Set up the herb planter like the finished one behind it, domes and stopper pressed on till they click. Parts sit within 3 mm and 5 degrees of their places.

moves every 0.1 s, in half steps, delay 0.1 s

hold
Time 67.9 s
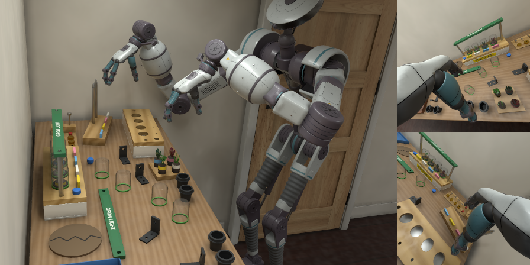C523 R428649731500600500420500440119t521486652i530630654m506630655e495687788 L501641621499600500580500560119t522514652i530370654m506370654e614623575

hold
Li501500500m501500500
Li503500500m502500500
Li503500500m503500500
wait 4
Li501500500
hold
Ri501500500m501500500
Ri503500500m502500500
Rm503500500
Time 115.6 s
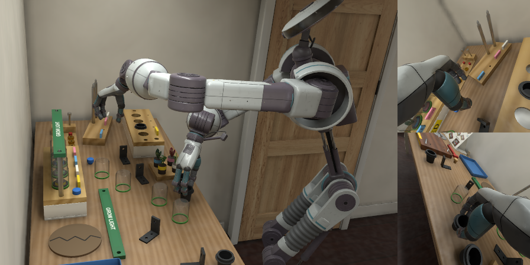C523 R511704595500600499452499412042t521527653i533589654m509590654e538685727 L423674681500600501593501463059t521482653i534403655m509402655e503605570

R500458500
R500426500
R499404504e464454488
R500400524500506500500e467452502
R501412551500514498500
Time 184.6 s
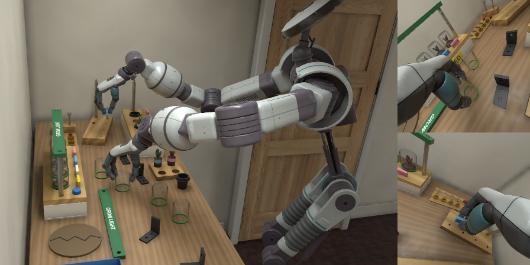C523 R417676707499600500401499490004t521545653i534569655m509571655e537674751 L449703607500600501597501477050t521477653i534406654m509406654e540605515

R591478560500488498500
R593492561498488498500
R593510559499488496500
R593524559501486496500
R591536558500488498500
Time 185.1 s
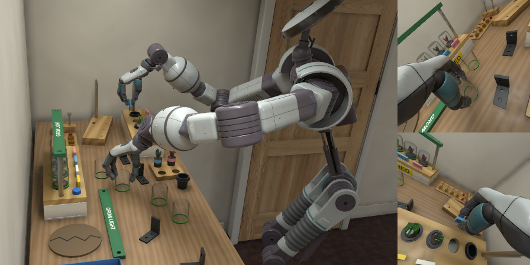C523 R441671722499600500402499480004t521545653i534569655m509571655e552680769 L449703607499600501597501477050t521477653i534406654m509406654e540606514

R586540555498488498500
R568542544499490496500
R548538530
R526534517500496498500
R509526506
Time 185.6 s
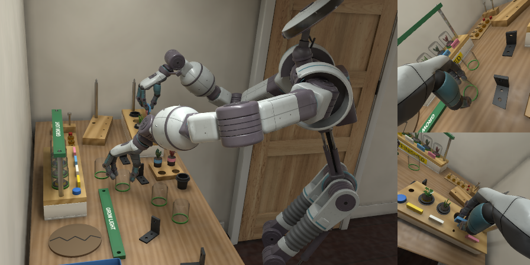C523 R462681735499600500404500471004t521545653i534569655m509571655e573689783 L449703607499600501597501477050t521477653i534406654m509406654e540606514

L500500500
R500504500
hold
hold
hold
R500502500500504500500
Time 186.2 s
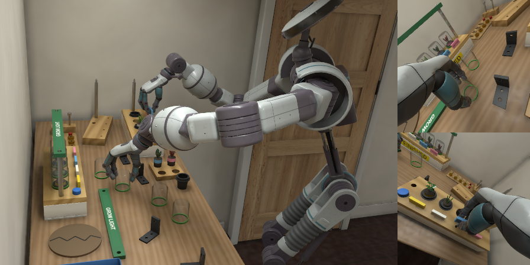C523 R462684736500600500405500470004t521545653i534569655m509571655e574689783 L449703607499600501597501477050t521477653i534406654m509406654e540606514

R500504502498506502500
R500504500498506502500
R502504502498506502500
R502506500500506502500
R500508502500506502500
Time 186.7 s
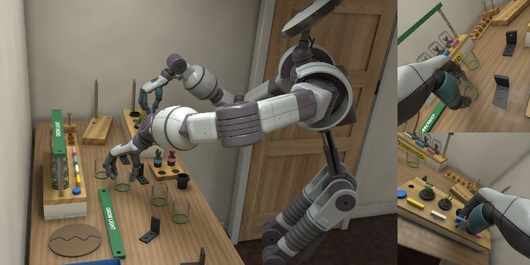C523 R462684736499600499403498474004t521545653i534569655m509571655e575690782 L449703607499600501597501477050t521477653i534406654m509406654e540606514

R500506500498506502500
R500508502498506502500
R500512500
R500514500
R500518500
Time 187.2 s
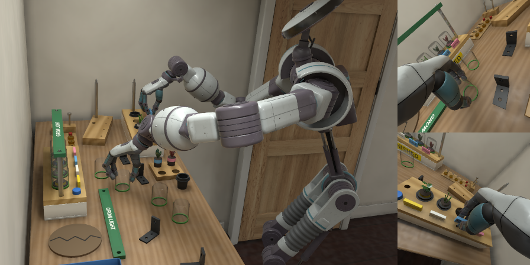C523 R462686736497600497402497479004t521545653i534569655m509571655e578692782 L449703607499600501597501477050t521477653i534406654m509406654e540606514

R500520500
R500522500
R500522500
R500520500
R500518500
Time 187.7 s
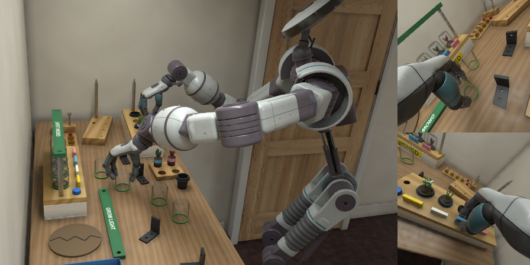C523 R462692736497600498402497479004t521545653i534569655m509571655e580694781 L449703607499600501597501477050t521477653i534406654m509406654e540606514

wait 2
R500502500
hold
Rt502509497i499495498m500496498
Rt501503499i500498499m500499499
R500500500t500499500i500501500m500501500
hold
Rt500499500i500501500m500501500
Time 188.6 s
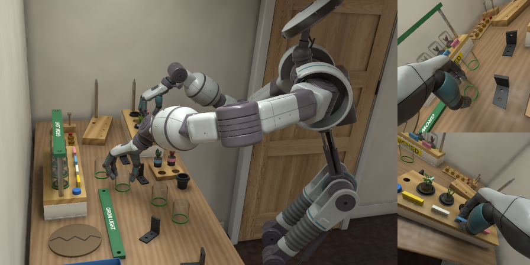C523 R462694736497600498402497479008t521543654i534570655m510573655e581695781 L449703607499600501597501477050t521477653i534406654m509406654e540606514

Rt500499500i500501500m500501500
Rt500497500i500503500m500503500
Rt500494500i500507500m500505500
Rt500494500i500506500
Rt500497500m500501500
Rt500501500i499501500
hold
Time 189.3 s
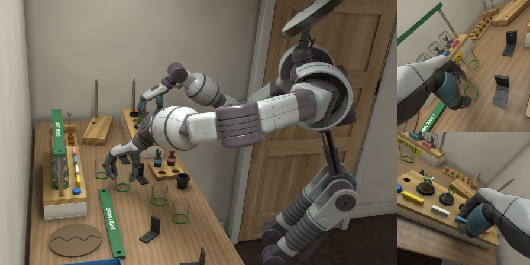C523 R462694736497600498402497479019t521538653i534577655m510577655e581695781 L449703607499600501597501477050t521477653i534406654m509406654e540606514

hold
Ri500499500
R500498500t500499500i500501500m500501500 L500496500
R500482500t500498500i500502500m500503500 L500478500
R500464500 L500454500
R500444502 L500422502e514466492
R499432506500504500500 L501402506e513458494
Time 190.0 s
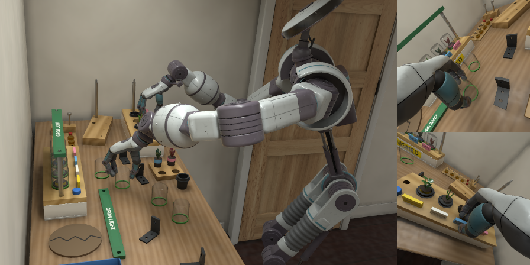C523 R462689736497600498402497479021t521537654i533579655m510579655e578692782 L449697607499600501597501477050t521477653i534406654m509406654e542602513

R492416521500512500500 L501394531e499454508
R488412534500518498500 L503410555e482456521
R480402545500522498500 L500422581
R480406547501524496500 L501442598
R482408546503524496500 L502456606e442466563
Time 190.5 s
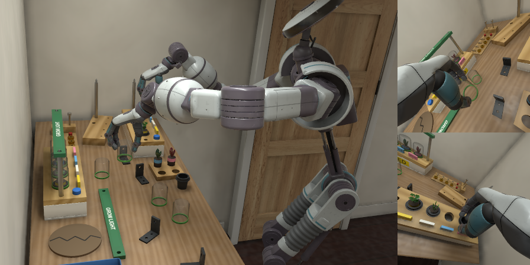C523 R459666744498600498400498493021t521537654i533579655m510580655e566681784 L450673620499600501597502477050t521477653i534406654m509406654e536592520

R482400544502524498500 L501460610e441464571
R482400544502524500500 L503466610e442466575
R483400542502522500500 L503468612e444470580
R485404540500522498500e466412531 L503474612e445476584
R485406538500520498500e485390554 L501478612e448480589
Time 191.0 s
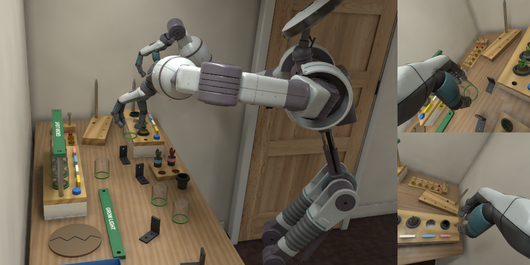C523 R454640755499600499401499514021t521537654i533579655m510580655e554663787 L450663649499600501597501477050t521477653i534406654m509406654e521583541

R488418536502518500500e495396552 L503480614e452480591
R491440527500514500500e500424536 L505486614e455484596
R493462515500508502500e500450522 L504490616e457490598
R496474510500504502500e503468517 L501494614e462492601
R497492504e503486509 L503498614e466496604
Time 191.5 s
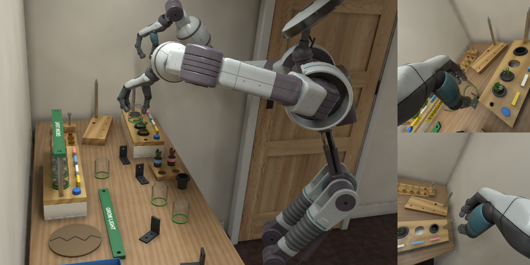C523 R452623762500600500404500526021t521537654i533579655m510580655e553643796 L451659679499600501597501477050t521477653i534406654m509406654e509579567

L503500614e470500604
R500500500 L502500616t501490499m499505499e475498607
L503506610e481502600
L504520584
L503536553
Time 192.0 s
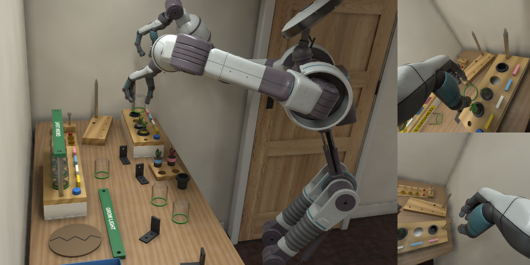C523 R451623763500600500404500527021t521537654i533579655m510580655e553643796 L452660709500600501597501477050t521477653i534406654m508406654e502580593

L500534524
L499524506
L498512498
hold
hold
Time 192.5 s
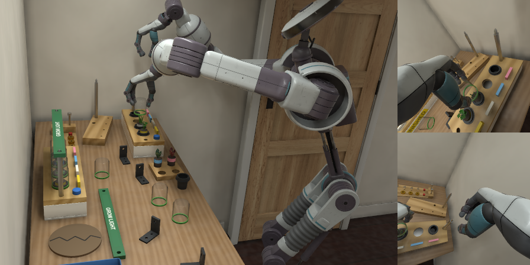C523 R451623762500600500404500527021t521537654i533579655m510580655e553643796 L451667714499600501597501477050t522477653i534406654m508406654e501584597

hold
hold
hold
R500500500 L502514498
L502528500e497512506
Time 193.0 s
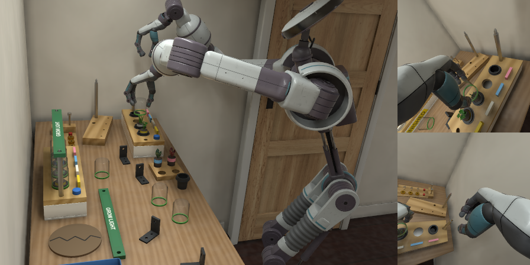C523 R451623762500600500404500527021t521537654i533579655m510580655e553643796 L451667714499600501597501477050t522477653i534406654m508406654e501585597

L502540500498500500500e496514510
L502540502e496516513
L504544501498500500500e495522507
L502538500e496518511
L502530500498500502500e497516508
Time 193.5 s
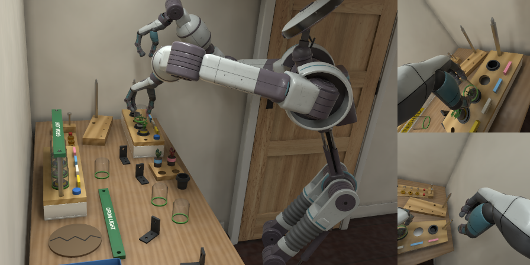C523 R451623763500600500404500527021t521537654i533579655m510580655e553643796 L452677714499600500597501477051t522477653i534406654m508406654e500589599

L502520500e497512504
L502520500e497512504
L498512500e500504502
L500514500
L502516500
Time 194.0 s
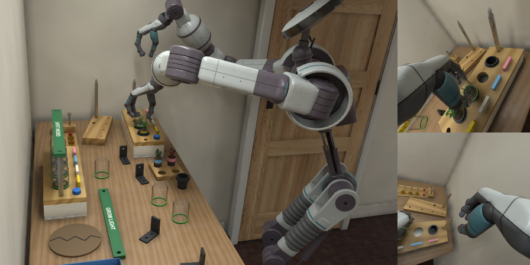C523 R451622762500600500404500527021t521537654i533579655m510580655e553643796 L452682714498600499597501477051t522477653i534406654m508406654e499591600

L500508500
hold
hold
hold
hold
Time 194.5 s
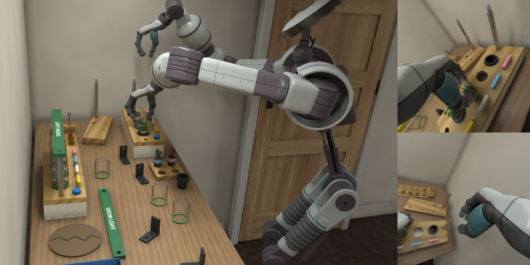C523 R452623762500600500404500527021t521537654i533579655m510580655e553643796 L452683714499600499597501477051t522477653i534406654m508406654e499592600

Lt500492499i499504500m501504499
L498502500t500497500i500501500m500501500
Lt500501500i500499500m499500500
Lm499499500
L500502500t500501500i500499500m500499500
L500496500i500499500m500499500
L500480500t500503500i500497500m500497500
L500462500t500504500i500497500m500497500
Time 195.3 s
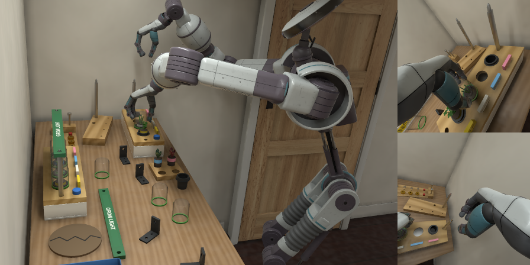C523 R451623762500600500404500527021t521537654i533579655m510580655e553643796 L452683714499600499597501477055t521480653i534404654m508405654e499592600

L504444501e507464493
L511438498m501499500e508462487
L534456492502500498500m501499500e508470479
L553488485505500497500e505488472
L545510485e502500478
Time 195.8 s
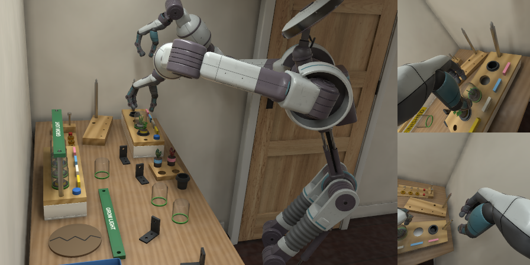C523 R452623763500600500404500527021t521537654i533579655m510580655e553643796 L457671713499600500597501477062t521483653i534401654m509401654e501584595

L526522492e499506494
L511530498
L502532502
L502534500
L502538498
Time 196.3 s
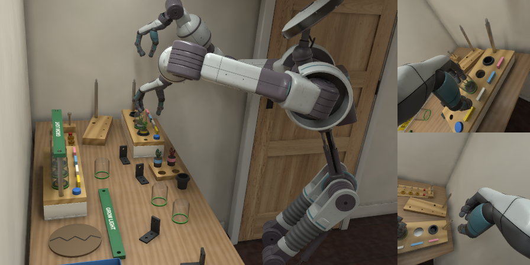C523 R452622762500600500404500527021t521537654i533579655m510580655e553643796 L462674712498600501597502477061t521483653i534402654m509402653e501586594

L500538498i500498501m501498502
L500534500
L500522500m501498502
L498508500i500498501m501497502
L498492500i500498501e502490500
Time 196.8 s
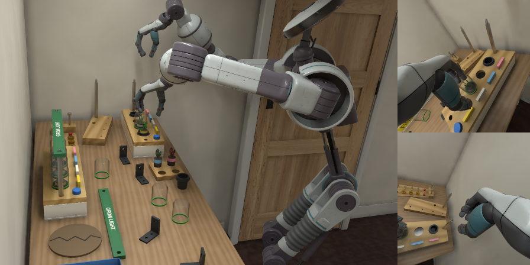C523 R452623762500600500404500527021t521537654i533579655m510580655e553643796 L462675712496600502597504477061t521483653i534402654m509401654e501587594

L498480502m501497502e504482501
L500474502m500499501e504482501
L502478500i500501500m500501500e504484501
L502490498i500501499m499502499e502492498
hold
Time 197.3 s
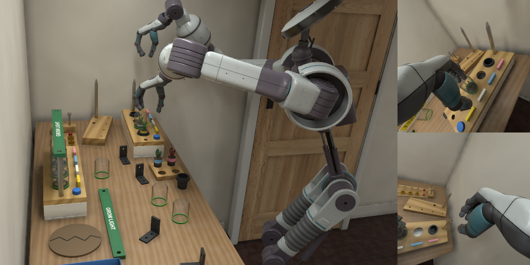C523 R452622762500600500404500527021t521537654i533579655m510580655e553643796 L462670712499600501597501477063t521483653i534400655m510400656e501583594

hold
hold
hold
hold
L494492485
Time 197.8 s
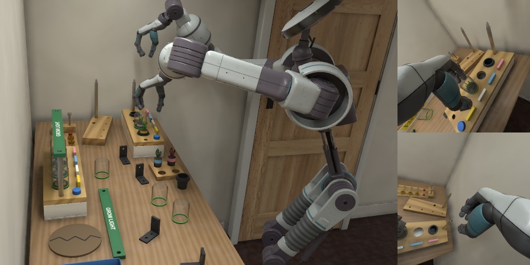C523 R451623763500600500404500527021t521537654i533579655m510580655e553643796 L462670712500600501597500477062t521483653i534401654m509401655e501583594

L488482465
L478468439500502500500
R501502494t500499500 L473460422e519478424
R508508479500498500500t500496500i500504500m500504500 L467454411500502500500e524474417
R515516460500494500500t500492500i500507500m500507500e507504507 L469450411500502500500e527478415
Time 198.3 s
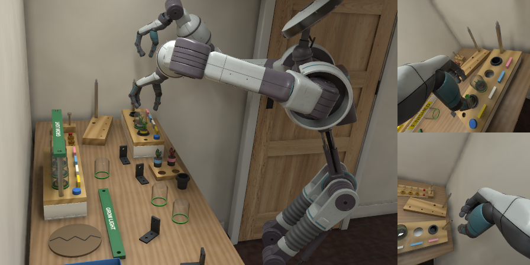C523 R452623762500600500404500527022t521537653i533579655m510580655e554643796 L457663698499600501597501476062t521483653i534401654m509401655e505579578

R526536433500488498500t500490500i500510500m500510500e512506512 L471458412e529488416
R531534414500486500500t500489500i500511500m500510500e510512504 L464448413500502500500e532482418
R535544401500484500500t501489500i500511500m500511500 L467452411e534488423
R536546399500482500500t501491500i500509500m499509500 L469454409500502500500e535492425
R536544399498482500500e502510498 L469454411500502500500e536492431
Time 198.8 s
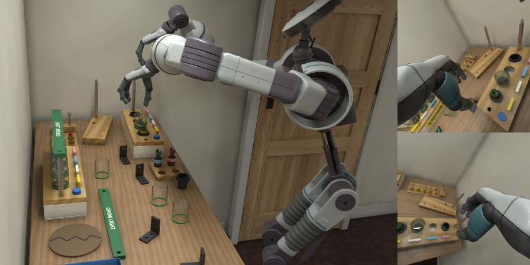C523 R458631744499600500401499517050t521523654i533593655m510593655e555646797 L450651677499600501597501474062t521483653i534401654m509401655e512576561

R537546401498484498500m500502500e500504500 L468456415e535494437
R539544405498484498500e494516487 L473462432498502500500e529494452
R537546401498482498500e486532473 L480472450e520498465
R535544401498482500500e485532469 L487480467e514498478
R535546401498484500500 L492492478e508500487
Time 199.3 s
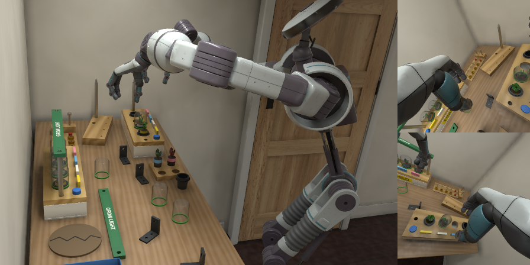C523 R470644715500600500400500499060t522518654i533599655m509599655e553653792 L442640656499600501596501472062t521483653i534401654m509401655e521575545

R535546403498484500500 L495496491500500500500e505496495
R537546401500482498500 Le500500500
R537544401500484498500
R537546401500484500500
R537548401498482500500
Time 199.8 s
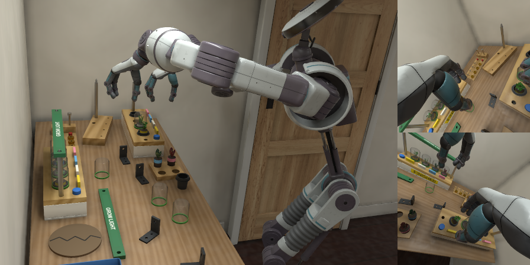C523 R479656689500600500401500485060t522518654i533599655m509599655e548662780 L442639654499600501596501472062t521483653i534401654m509401655e521575544

R535544401498482500500
R537544401498484500500
R537546401500484500500
R537546401500482500500e479526446
R537544401500482500500e481524444
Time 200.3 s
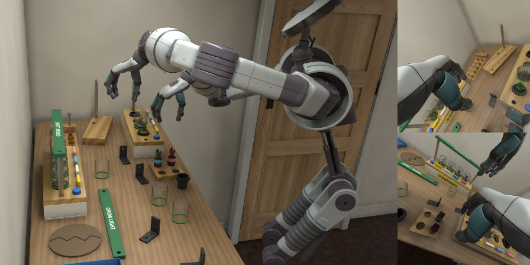C523 R489668663500600500405500469060t522518654i533599655m509599655e543671766 L442639654499600501596501472062t521483653i534401654m509401655e521575544

R537544401498484500500e484528440
R537544401498484500500
R537548401498484498500
R537546403500482500500
R535548404500484500500
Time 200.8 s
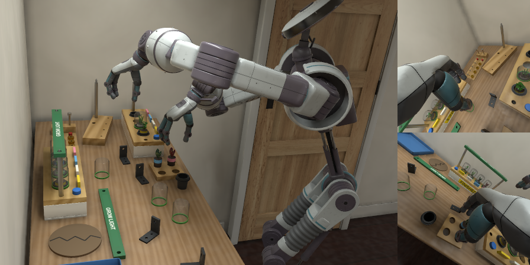C523 R499680636501600500411500455060t522518654i533599655m509599655e539678748 L442639654499600501596501472062t521483653i534401654m509401655e521575544

R534552410498484500500
R525558435498488500500e508524465
R514556464
R504542489
R502528498
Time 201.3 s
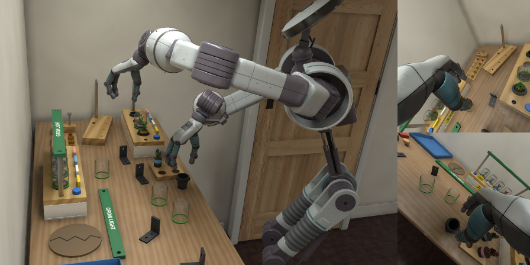C523 R506694619500600500415500447060t522518654i533599655m509599655e540684740 L442639654499600501596501473062t521483653i534401654m509401655e521575544

R500514502
hold
hold
hold
R500498500500498500500
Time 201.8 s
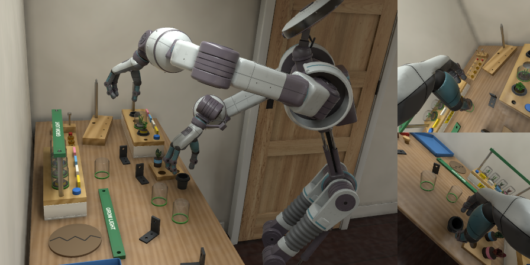C523 R506696619500600500415500447060t522518654i533599655m509599655e541685740 L442639654499600501596501472062t521483653i534401654m509401655e521575544

hold
hold
R503512494
R508524491
R508530491
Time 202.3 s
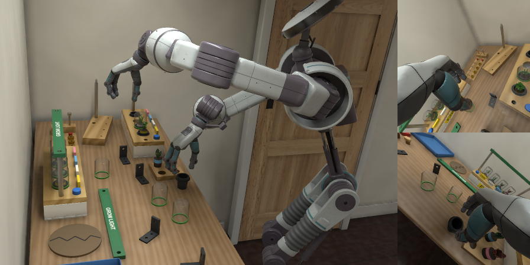C523 R507698618500600500416500446060t522518654i533599655m509599655e542686740 L442639654499600501596501472062t521483653i534401654m509401655e521575544

R505528495t500503500i500498500m500498500
R502524498t500506500i500495500m500494500
R500516500t500509500i500491500m500491500
R500508500t499511500i500490500m500490500
R500504500t499504500i500494500m500494500
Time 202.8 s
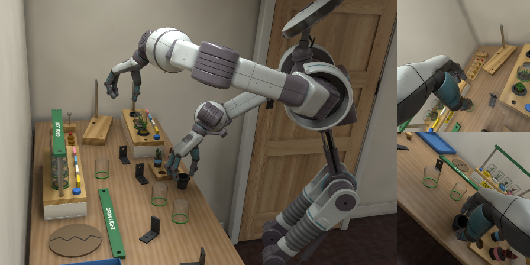C523 R507703617500600500416500446046t522525654i533592655m509591655e544689740 L442639654499600501596501472062t521483653i534401654m509401655e521575544

Rt500500499i500498499m500499499
Rt501505499i500498499m500498499
Rt501507499i500498499m500498499
Rt501507499i500497500m500497499
Rt501508499i500496500m500496499
Rm500495499
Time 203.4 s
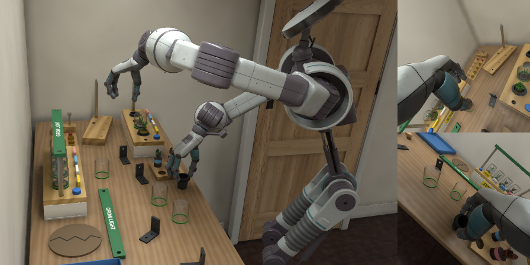C523 R507704618500600500416500446043t522526653i534589655m509590654e544689740 L442639654499600501596501472062t521483653i534401654m509401655e521575544

Rt501509498i499494499
Rt501511498m500494499
hold
hold
R500482500
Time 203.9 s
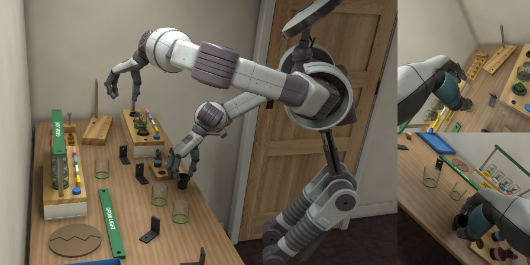C523 R507704618500600499416500446042t522526653i534589655m509589654e544689740 L442639654499600501596501472062t521483653i534401654m509401655e521575544

R500456500e481480495
R500424500e468466488
R499404504500502500500e460458483
R495398519500506500500e453436504
R489404541500510500500e453418528
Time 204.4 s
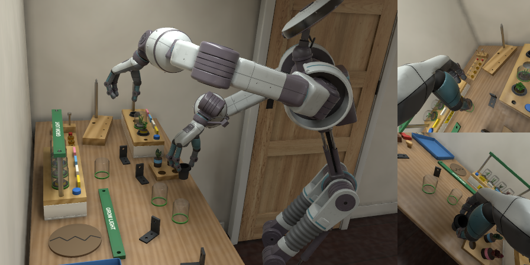C523 R507687618500600499415500447042t522526653i534589655m509589655e536679738 L442639654499600501596501473062t521483653i534401654m509401655e521575544

R485416564500514500500e470432544
R484430582500518498500e492458549
R482442592500520498500e503472553
R477450596502522500500e502452571
R477456598502524500500e501430587
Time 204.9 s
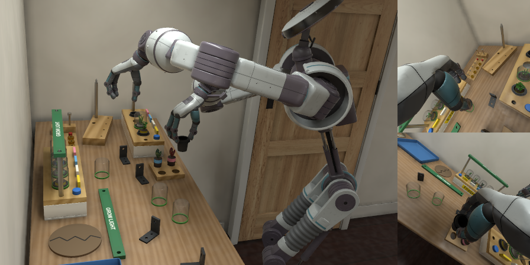C523 R503668638500600499408500460042t522526653i534589655m509589655e533666753 L442639654499600501596501472062t521483653i534401654m509401655e521575544

R477454600500524500500e505410598
R477460600500524498500e517428590
R473462601500524498500e524432585
R467466600502524498500e529434582
R463472599502524500500e532450573
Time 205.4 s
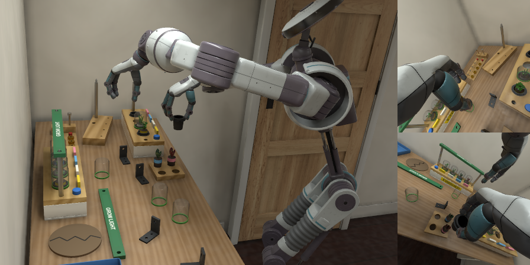C523 R496657664500600499402500481042t522526653i534589655m509589655e538646777 L442639654499600501596501472062t521483653i534401654m509401655e521575544

R457478598500524500500e536472561
R453486597500526500500e538484553
R447488596502526500500
R443494594502526500500
R440504591500526500500
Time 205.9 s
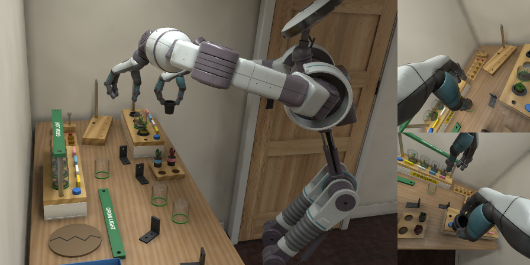C523 R484652690500600499400500504042t522526653i534589655m509589655e547641791 L442639654499600501596501472062t521483653i534401654m509401655e521575544

R434508586500524500500
R431514583502524500500e519494521
R429518581502524502500e516494515
R428522579502524502500e512498510
R428526577502524500500e507502505
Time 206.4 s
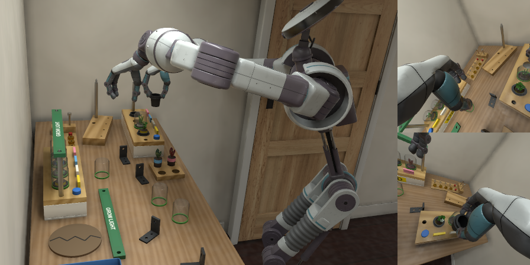C523 R468655710501600499403501524042t522526653i534589655m509589655e552640796 L442639654499600501596501472062t521483653i534401654m509401655e521575544

R433538574502524500500e506510503
R438552568502522502500e506516501
R448572556502518502500e510526502
R460584542502512502500e512532500
R478582523502506502500e514532498
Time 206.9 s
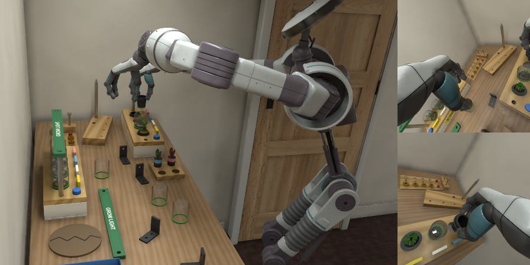C523 R451666728501600500410501543042t522526653i534589655m509589655e553643796 L441639654499600501596501472062t521483653i534401654m509401655e521575544

R490564508500504502500e512526500
R498544500
R502528498
R500510498 L500498500
hold
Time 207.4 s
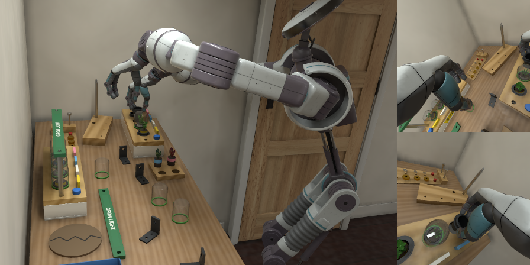C523 R448681732500600499411501546042t522526653i534589655m509589655e556649796 L442639654499600501596501472062t521483653i534401654m509401655e521575544

hold
hold
R501504496504500501500
R503508494506500501500
R503514494
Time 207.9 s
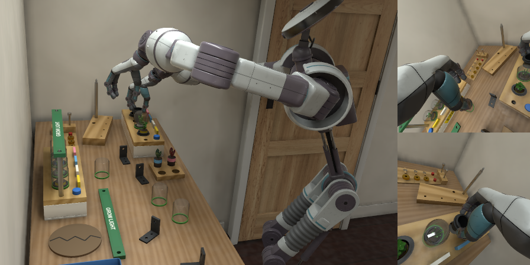C523 R448682731500600501411499546042t522526653i534589655m509589655e556650796 L442639654499600501596501472062t521483653i534401654m509401655e521575544

R500518498504500501500
R500526500
R500532500
R500536500i499493498
R500536500
